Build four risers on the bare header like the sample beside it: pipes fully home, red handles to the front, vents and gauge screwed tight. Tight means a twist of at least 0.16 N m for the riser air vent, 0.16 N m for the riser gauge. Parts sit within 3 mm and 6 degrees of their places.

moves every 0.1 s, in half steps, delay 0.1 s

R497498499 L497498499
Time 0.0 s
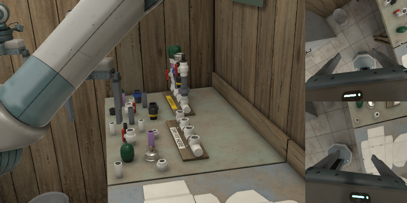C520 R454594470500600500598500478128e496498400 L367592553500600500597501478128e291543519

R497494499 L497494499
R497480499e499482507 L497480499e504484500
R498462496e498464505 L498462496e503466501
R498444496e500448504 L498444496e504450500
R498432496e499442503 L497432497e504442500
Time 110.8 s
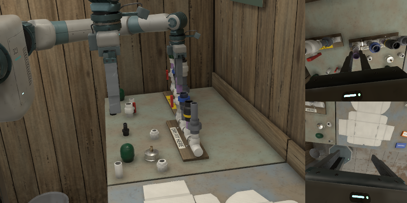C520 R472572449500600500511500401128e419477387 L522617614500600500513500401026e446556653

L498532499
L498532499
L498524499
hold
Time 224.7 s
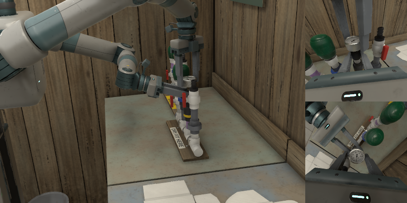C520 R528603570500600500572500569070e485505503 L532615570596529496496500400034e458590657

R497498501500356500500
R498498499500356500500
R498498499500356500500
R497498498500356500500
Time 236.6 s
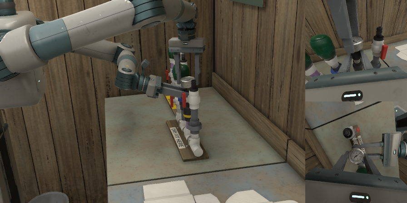C520 R528604570500600501410500543060e491521494 L532615570596529496495501400034e458590657

R496498495499652502500 L501498503499498502500
R495498497499650502500
R495498497499650502500
R495498497499650502500
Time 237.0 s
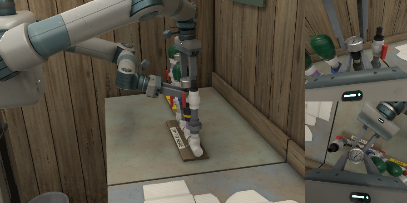C520 R528604570500600501474499596060e490515496 L532615570596529496496500400034e458590657

R495498497499650502500
R494498499500650500500
R494498499500650500500e483464532
R494498499500650500500
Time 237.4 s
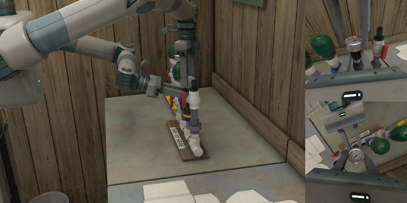C520 R528604570500600501555499583060e488510499 L532615570596529496496500400034e458590657

R496498500499650502500
R496498500499636502500
R496498500500594500500
R497498498
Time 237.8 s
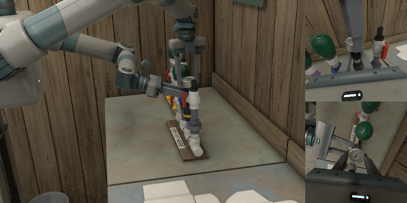C520 R528604570500600500599500514060e484504504 L532615570596529496496500400034e458590657

hold
hold
hold
hold
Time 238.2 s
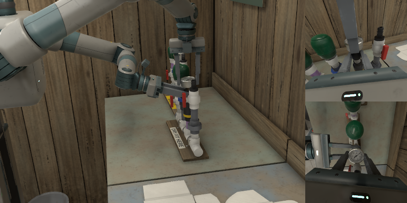C520 R528604570500600500600500493060e483502505 L532615570596529496496500400034e458590657

R497498498500500500510
hold
hold
hold
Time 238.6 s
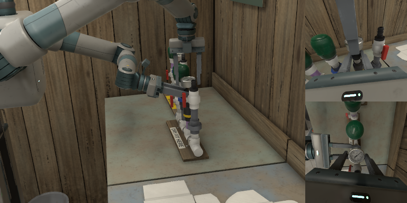C520 R528604570500600500600500493070e483502505 L532615570596529496496500400034e458590657

R498498499500488500500
R498498499500448500500
R498498499498406499500
R498498499498376499500
R498496499500366500500
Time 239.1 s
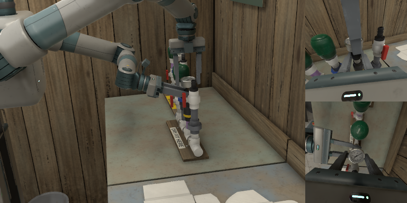C520 R528604570500600500599500516070e484504503 L532615570596529496496500400034e458590657

R496498500500362500500
R497498498500360500500
R497500498500360500500
R498498499500360500500
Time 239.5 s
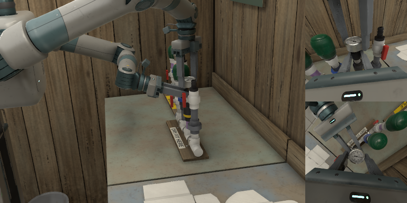C520 R528604570500600500559500581070e487510499 L532615570596529496496500400034e458590657

R498498499500362500500e514536490
R498498499500360500500
R498498499500360500500
R498498499500374500500
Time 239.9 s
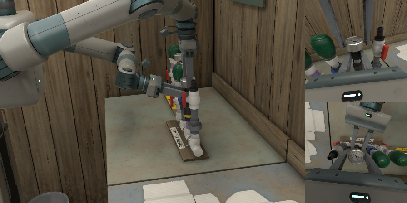C520 R528604570500600500483500599070e489515497 L532615570596529496496500400034e458590657

R497498498501414498500
R497498498
hold
R497498501500496500500
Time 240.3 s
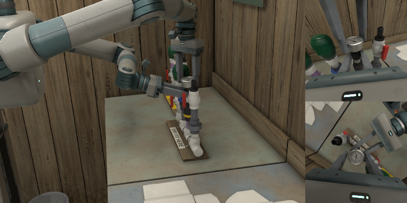C520 R528604570500600500433500574070e491519495 L532615570596529496496500400034e458590657

hold
hold
R498498499500500500460
R497498498500500500460
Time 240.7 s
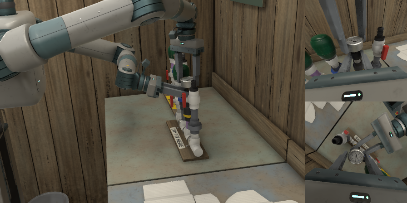C520 R528604570500600500432500573070e491519495 L532615570596529496496500400034e458590657

R497498498500500500490
R497498498500500500490
R497498498500502500490
R498498499500532500500
R498498499500578500500e494486513
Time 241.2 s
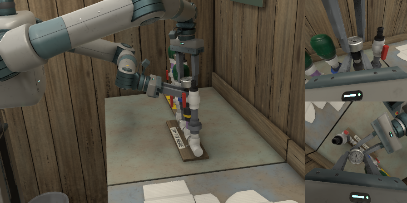C520 R528604570500600500432500573060e491519495 L532615570596529496496500400034e458590657

R498498499500616500500
R498498499500634500500
R499498497500640500500
R498498496500644500500e489472521
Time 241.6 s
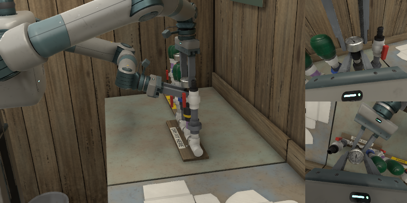C520 R528604570500600500478500598060e490516496 L532615570596529496496500400034e458590657

R498498496500644500500
R498498496500642500500
R498498496500618500500
R498498496498584499500
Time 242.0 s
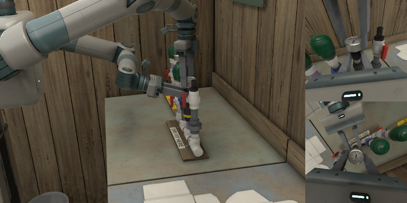C520 R528604570500600500556500583060e487510499 L532615570596529496496501400034e458590657

R498498496498554499500
R498498496498538499500
R498498496500532500500
R498498496500530500500
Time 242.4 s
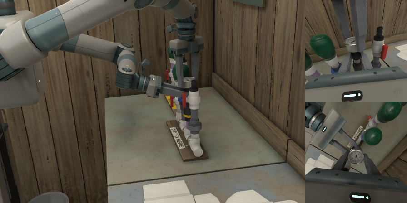C520 R528604570500600500584500554060e486507501 L532615570596529496496501400034e458590657

R499498494498526499500
R499498494498520499500
R498498496498514499500
R498498496498512499500
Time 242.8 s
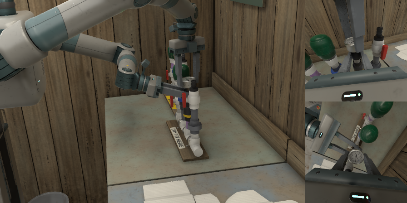C520 R528604570500600500592500540060e486507502 L532615570596529496495501400034e458590657

R497498498500498500500 L498498499500500500500
hold
hold
R497498498500496500500
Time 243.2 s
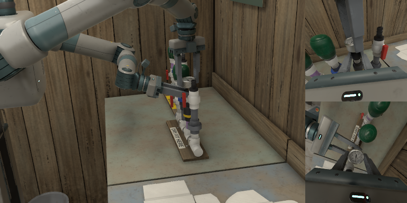C520 R528604571500600500593500537060e486506502 L532615570596529496496501400034e458590657

hold
hold
R497498498500508500500
R497498498500516500500
R498498499500526500500
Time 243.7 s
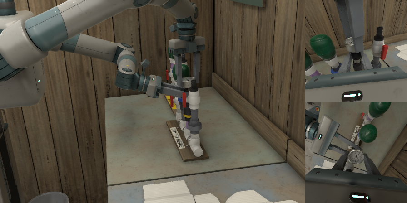C520 R528604570500600500593500538060e486507502 L532615570596529496495501400034e458590657

R498498499500530500500
R498498499500500500500 L498498499500500500500
hold
R497498498
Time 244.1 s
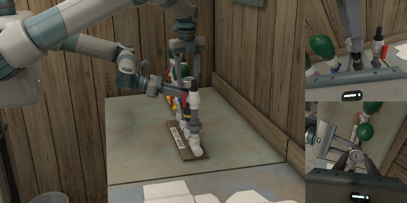C520 R528604571500600500596500527060e485506503 L532615570596529495494500400034e457590657

hold
hold
R497498498500498500512 L497498498500502500520
hold
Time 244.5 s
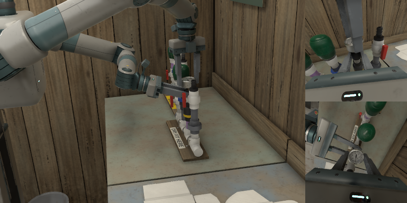C520 R528604570500600500595500531060e485506502 L532615570596529496495501400034e458590657

hold
hold
hold
R498492499500478500500 L474490500
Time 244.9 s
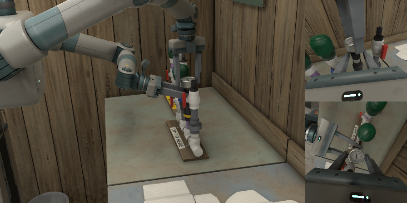C520 R528604570499600500595500532072e485506502 L532615570596529495494501400054e458590657

R498482499500446500500 L437480503e492504509
R498472499501410498500 L399472526500496500500e483510520
R497462498501380498500 L377472560500488500500e472514534
R497458498501362498500 L411480593500478500500e465512544
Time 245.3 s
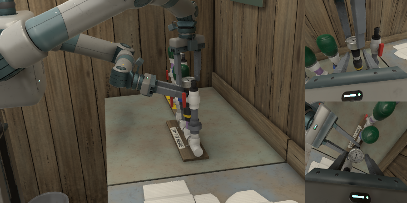C520 R528602571499600500584500554072e486507501 L524612571596529495495500400054e456591659

R496456500500352500500 L478490614500468500500e469500546
R498456499500350500500 L540502603500470500500e478490538
R501456498498348499500 L575512576e487484528
R500458500500348500500 L574514539500490500500e495488516
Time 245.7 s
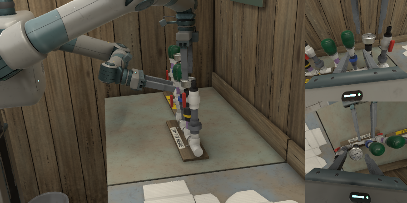C520 R527595571500600500519500598072e487509497 L516610587595529508508500400054e451591666

R496460502500348500500 L561512519e500492507
R495462504501348498500 L538508507e502496501
R495466508501348498500 L522506502e502498501
R495472511500348500500
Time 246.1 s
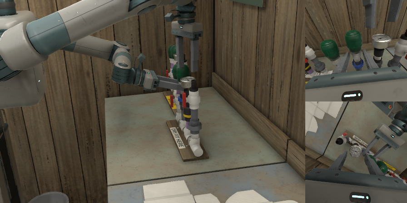C520 R528588571500600500437500578072e488512496 L527613592595529512513500401054e451590668

R495478516500348500500
R494482520500348500500 L501498498
R495486523500348500500e506524525
R493490526500348500500e504520531
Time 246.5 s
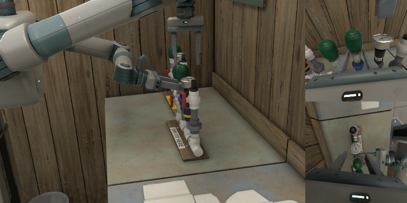C520 R527584574500600500400500503072e489515497 L529614593595529512513500401054e451590668

R494492529499348497500
R490498534501348498500
R492502535500348500500
R493504538500348500500
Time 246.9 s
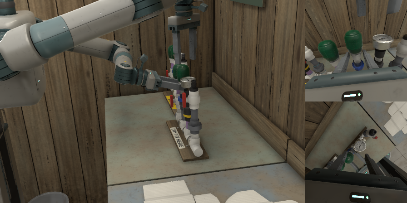C520 R527583579500600500433500425072e490518501 L529613593595529512513500401054e451589668

R493506541498348499500
R492508540499350497500
R492506540501350498500 L497498498
R492508535500362500500
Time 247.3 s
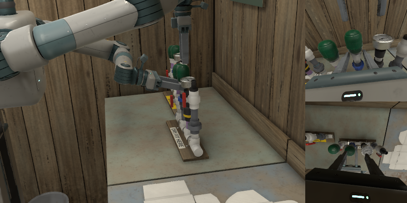C520 R526584586500600500514500401072e490523508 L529613593595529512513500401054e451589668

R493510531500376500500
R495512523500408500500
R496510514501444498500
R498506503
